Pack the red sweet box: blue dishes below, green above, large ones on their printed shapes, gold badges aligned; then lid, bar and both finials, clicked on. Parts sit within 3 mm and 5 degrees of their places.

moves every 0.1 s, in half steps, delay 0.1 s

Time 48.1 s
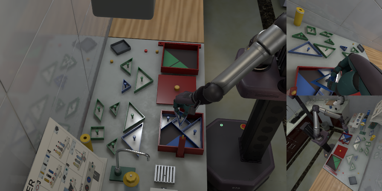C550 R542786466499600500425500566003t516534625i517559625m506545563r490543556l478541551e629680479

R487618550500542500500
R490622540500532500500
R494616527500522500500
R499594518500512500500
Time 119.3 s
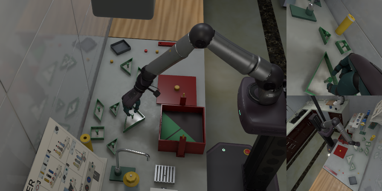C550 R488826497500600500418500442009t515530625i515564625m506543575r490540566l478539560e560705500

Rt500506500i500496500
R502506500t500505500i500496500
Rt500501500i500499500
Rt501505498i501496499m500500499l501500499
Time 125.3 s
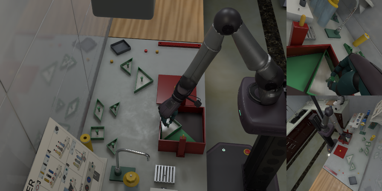C550 R531815474500600499418500443003t515534625i516559625m507545562r490542556l478542551e579680490

R500498502500502500500
R500498502500504500500
hold
R500498502500504502500
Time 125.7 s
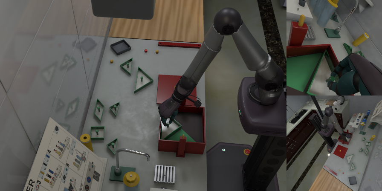C550 R531815474500600499417500444003t515534625i516559625m507545562r490542556l478542551e579680490

hold
hold
R502498500500502500500
Rt502509497
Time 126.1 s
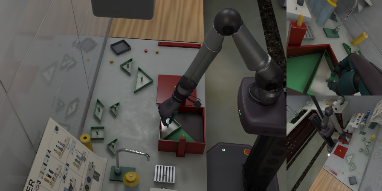C550 R531815474500600500416499445003t515534625i516560625m507545562r490542556l478542551e579680490

hold
hold
hold
Rt501507498i500494498
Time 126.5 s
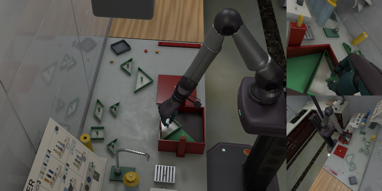C550 R531815474500600500416500446003t515534624i516560625m507545562r490542556l478542551e579680489

Rt500502499i500498499
R502496502t500499500i500501500
R502494502t500497500i500503500
R502482502t500497500
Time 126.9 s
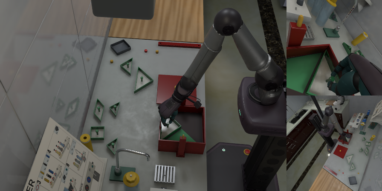C550 R531815474500600500416500446006t515532624i516562625m507545562r490542556l478542551e579680489

R498466500t500499500i500501500
R487444496500498500500t500497500i500502500m500500502r500498502l500499501
R471428492500494500500i499502500m500499507r500498506l501498505
R437428481500490500500m500499505r500500505l500499504
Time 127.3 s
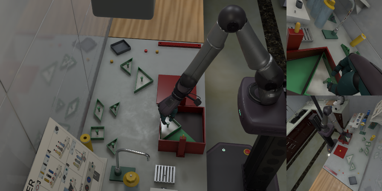C550 R529808473500600499417500445010t515529624i516564625m507544565r490541558l478541552e585676491

R405442472500486500500m500499507r500500504l500499503
R379464463500482500500m499500505r500500502l500500502
R369482459500480500500m499500505r500500502
R366496457502478500500r500500502l500500502
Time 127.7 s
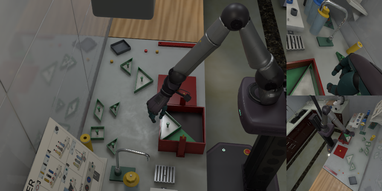C550 R512801468500600499422500438010t515529624i515565625m506543572r490541563l478540556e582677489

R364506455502478500500m500500502r500500502
R364514455500478500500r500500502l500500502
R364522457500478500500r500500502
R366530457500480502500
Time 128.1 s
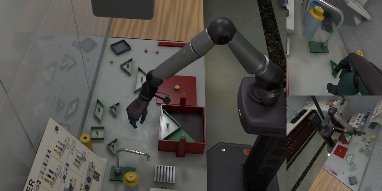C550 R491803462501600500430500429010t515529624i515565625m506543574r490541565l478540558e570688481

R371538458500480502500r500499501l501500501
R381552461500482502500
R396562465500484502500
R426566477500488502500l500499501e445614496
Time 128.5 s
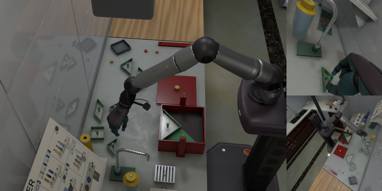C550 R469811455501600500438501421010t515529624i515565625m506543574r490540566l479540559e557707476

R453558485498492502500
R479540495
R492520499
hold
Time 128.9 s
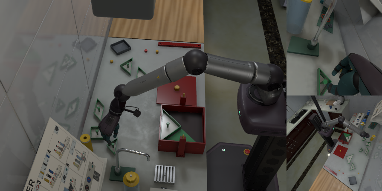C550 R465818453501600500440500420010t515529624i515565625m506543574r490540566l479539560e553718476

hold
hold
hold
R503508504
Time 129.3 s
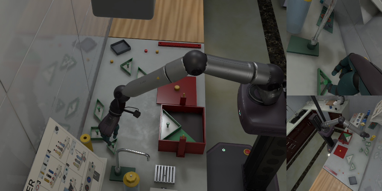C550 R465818453500600500440500420010t515529624i515565625m506543574r490540566l479539560e553718476

R503520504
R503536504502500502500
R503546504
R502546502
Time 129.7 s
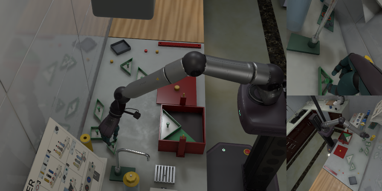C550 R465823454500600500440500420010t515529624i515565625m506543574r490540566l479539560e552721476

R502536502t500505500i500496500
R502524502
R502512502t500505500i500495500
Rt500504500i501495500
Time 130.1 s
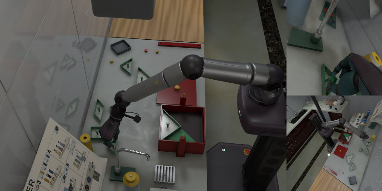C550 R465828454500600501440500420004t515533624i515561625m506543574r490540566l479539560e551724476

Rt500499500i501495500
Rt500503499i500497499l500500499
R502500502t501508497i501493497m500500497r500500497l501500498
Rt501510497l501500497
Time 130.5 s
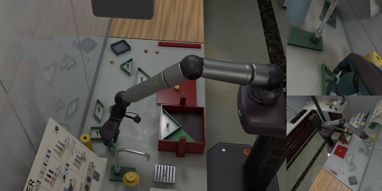C550 R465828454500600501440500420003t515534624i516559625m506544572r490540565l479539559e551724476

Rt501510498i501493498m500500497r500500497
Rt501509498i501492498m500500497r500500497l501500497
Rm500500497r500500497
R502496502m500500497r500500497l501501498
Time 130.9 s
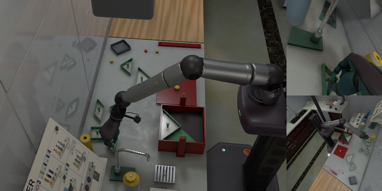C550 R465828454500600501440500420002t515534624i516559625m506544569r490540561l479539556e550724476

R502484502m500500497r500500497l500500498
R504464501
R507436503m500500497r500501497l500500498
R517414504
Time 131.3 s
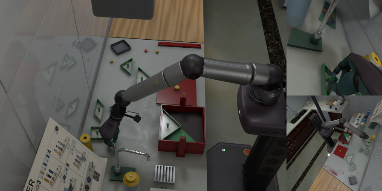C550 R465822454500600501440500420002t515534624i516560625m506544566r491540558l479539553e551721476

R538400511m500500497e535408507
R565398515m500501498r499501499l500501499
R592408521
R613422524
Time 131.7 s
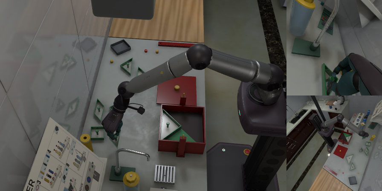C550 R475808456499600501440500420003t515534624i516560625m506545563r490541557l479540552e558705477

R625436526498500498500m500500499r500502499l500501499
R633448527
R638456528
R640464528500498498500e580416533
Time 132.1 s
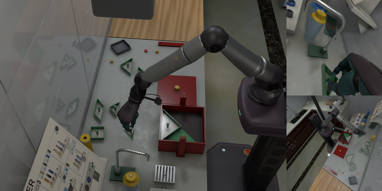C550 R495799460499600500440499420003t515534624i516560625m506545563r490543556l478541551e570688481

R640468530
R640472530
R642476530
R642480530
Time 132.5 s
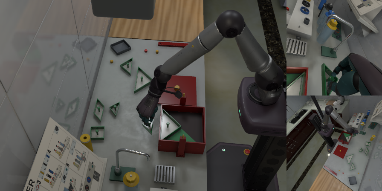C550 R516795464499600500440500420003t515534624i516560625m506545563r490543556l478541551e584676486

R642486530
R642492530
R642500530
R640508528
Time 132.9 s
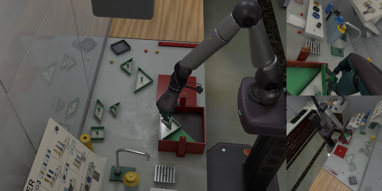C550 R535794468499600500440500420003t515534624i516560625m506545563r490543556l478541551e597668489

R627520526
R608532522
R577540517
R550542511e475512524
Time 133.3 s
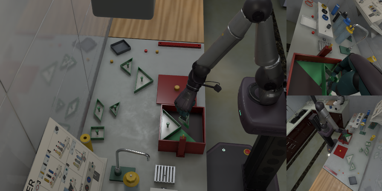C550 R554799471500600500441500420003t515534624i516560625m506545563r490543556l478541551e602666491

R525530506
hold
R506506501
hold
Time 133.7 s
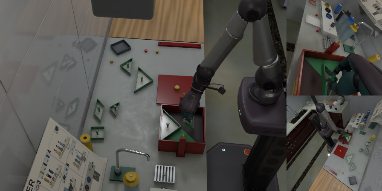C550 R556802472500600500441500420003t515534624i516560625m506545563r490543556l478541551e599668493

hold
hold
R500504502500498500500
R500508502
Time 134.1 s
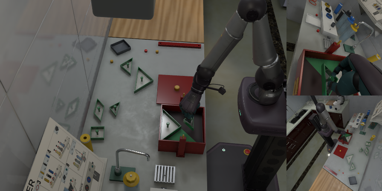C550 R556802472500600500441500419003t515534624i516560625m506545563r490543556l478541551e599668493

R500514502498496500500
R500518502
R502520502
R502522502500500500500
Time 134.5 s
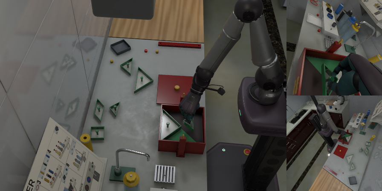C550 R556805472500600499442499418003t515534624i516560625m506545563r490543556l478541551e595670495

R502522500
R502522500
R502522500
R502520502
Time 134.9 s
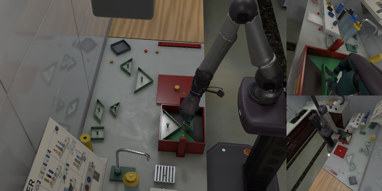C550 R556808472500600499442500419003t515534624i516560625m506545563r490543556l478541551e591672496

R502520502
R502520502
R502522500
R502522500
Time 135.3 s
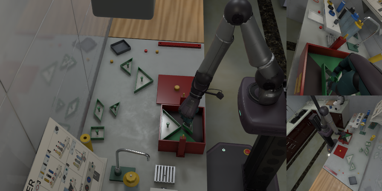C550 R556812472500600499442500419003t515534624i516560625m506545563r490543556l478541551e587675497

R502520500
R502516502
R502510502
hold
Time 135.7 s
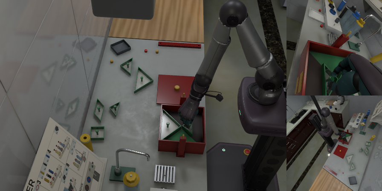C550 R556815472500600499442500419003t515534624i516560625m506545563r490543556l478541551e584677498

hold
hold
Rt501506498i501494498
Rt500502499i500498499
